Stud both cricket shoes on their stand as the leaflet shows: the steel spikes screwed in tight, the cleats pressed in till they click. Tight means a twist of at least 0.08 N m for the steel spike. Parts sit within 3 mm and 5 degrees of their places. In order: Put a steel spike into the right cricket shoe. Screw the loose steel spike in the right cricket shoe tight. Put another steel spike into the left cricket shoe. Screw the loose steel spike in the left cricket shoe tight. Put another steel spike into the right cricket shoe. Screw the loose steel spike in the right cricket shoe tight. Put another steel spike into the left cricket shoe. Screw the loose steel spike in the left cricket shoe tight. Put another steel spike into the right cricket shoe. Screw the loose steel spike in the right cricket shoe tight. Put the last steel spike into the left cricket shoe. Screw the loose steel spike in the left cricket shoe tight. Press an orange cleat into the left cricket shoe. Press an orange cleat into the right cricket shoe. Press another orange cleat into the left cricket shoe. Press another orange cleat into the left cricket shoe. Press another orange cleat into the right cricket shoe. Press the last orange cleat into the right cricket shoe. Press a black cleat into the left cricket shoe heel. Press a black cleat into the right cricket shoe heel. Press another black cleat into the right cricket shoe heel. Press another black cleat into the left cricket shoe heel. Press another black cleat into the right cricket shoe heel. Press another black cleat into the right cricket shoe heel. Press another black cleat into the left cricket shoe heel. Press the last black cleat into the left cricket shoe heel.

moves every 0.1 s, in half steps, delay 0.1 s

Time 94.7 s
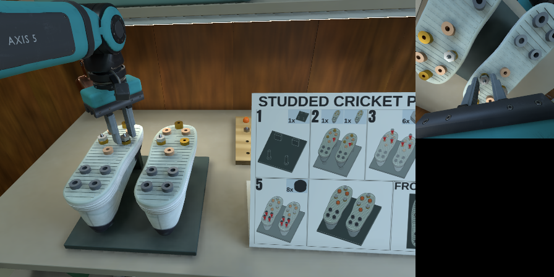C534 R449577380500600500437500422027

R499498498500378500500
R499498498500378500500
R500498498500380500500
R500498498498388500500
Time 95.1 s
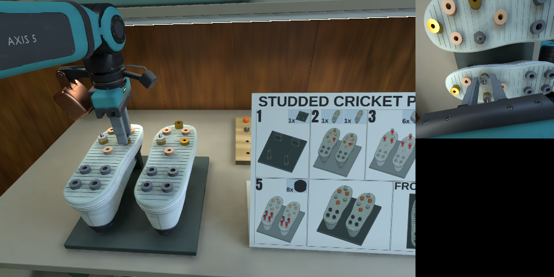C534 R449578380500600500513500401027

R501498498498424499500
hold
R500498497500492500500
hold
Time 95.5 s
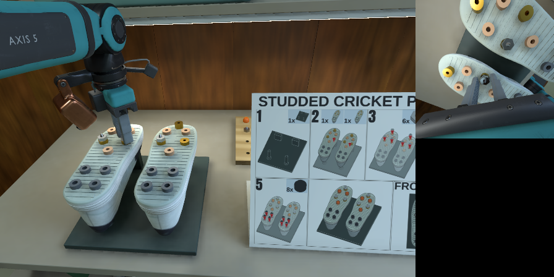C534 R449578380500600500562500421027

hold
hold
R500498500500546500486
R500498500500590500500
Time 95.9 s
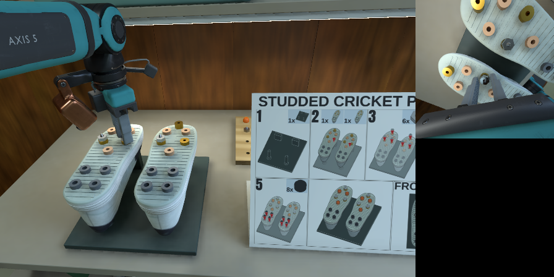C534 R449578380500600500561500421023

R501498498500618500500
R501498498502622501500
R500498498502622500493
R500496498500622500504
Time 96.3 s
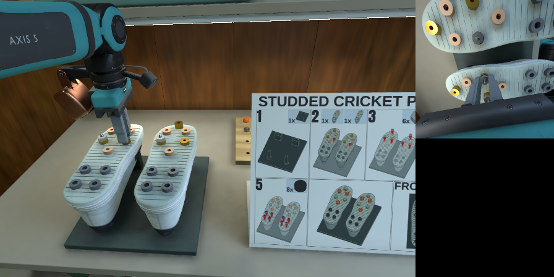C534 R449578380500600500490500401018

R500496498500620500500
R499496498502620499500
R499496498502620499500
R500496497500622500500
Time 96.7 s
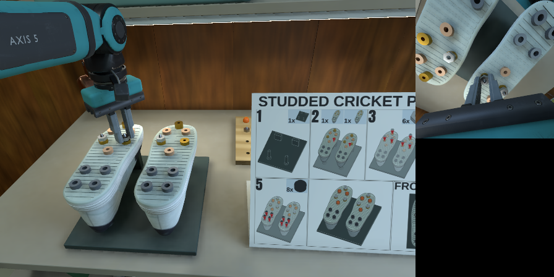C534 R449578380500600500421500438018

R499496497500622500500
R499496497500622500500
R500496498500620500500
R500496498500620500500
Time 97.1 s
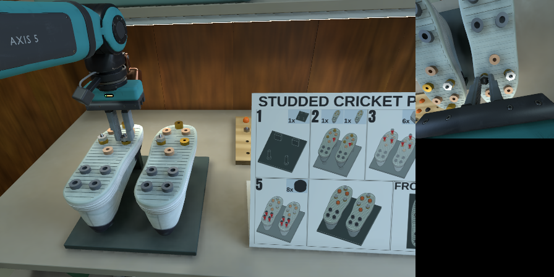C534 R449578380500600500401500515018

R500496498500620500500
R499496498500622500500
R499496498500622500500
R499496499500622500500
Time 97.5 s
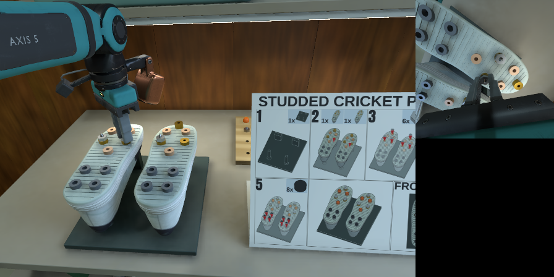C534 R449578380500600500442500581018

R499496497500620500500
R499496497500620500500
R498496498500622500500
R498496498500622500500
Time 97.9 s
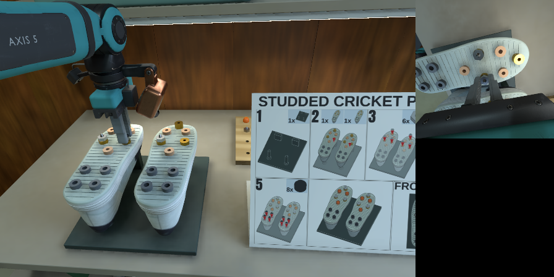C534 R449578380500600500518500598018

R499496498500622500500
R499496498500620500500
R499496498500620500500
R498496499500614500500
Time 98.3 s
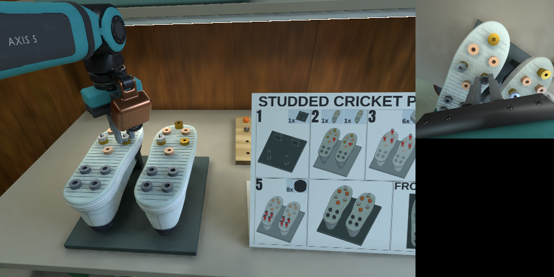C534 R449578380501600500584500555018

R498496499499576502500
R498496499499534502500
hold
hold
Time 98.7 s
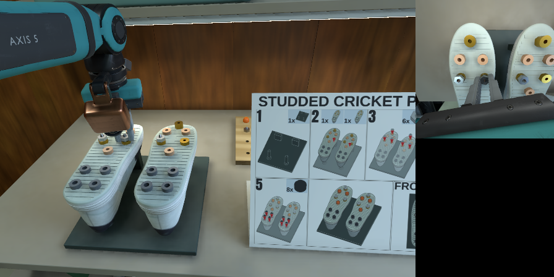C534 R449578380500600499599500514018

hold
R500496500502454500510
R500496500502410500509
R498496498500382500500
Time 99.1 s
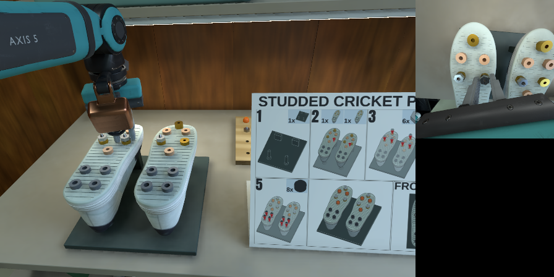C534 R449578380500600500595500530028

R499498497500378500500
R499498497500378500500
R500498497500378500500
R501498497500380500500
